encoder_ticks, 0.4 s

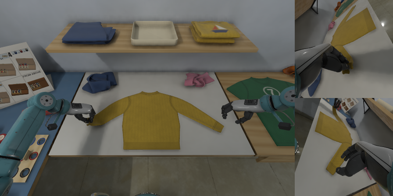R joints 16 47 -4 89 78 -77 -56, 440 -376 124, 0 0 -100, 55 83 1, 36, tips 15 21 124, 21 72 125, 4 73 125. L joints 20 31 -10 85 63 -74 -55, 467 286 64, 0 1 -100, -52 85 0, 0, tips 15 -40 125, 22 -52 126, 5 -51 125. Torso joints 392. Base. Head 0 50. Camera 119 0 644, 65 0 -76, 0 -100 0
2228,2584,2007,3063,2934,1175,1414,36,15,21,124,21,72,125,4,73,125,2281,2406,1934,3012,2760,1201,1418,0,15,-40,125,22,-52,126,5,-51,125,392,0,0,2048,2048,2613

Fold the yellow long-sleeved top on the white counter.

2228,2584,2006,3063,2934,1175,1414,36,15,21,124,21,72,125,4,73,125,2332,2393,1891,3086,2755,1128,1478,0,21,-79,103,18,-26,112,5,-39,118,392,0,0,2048,2047,2611
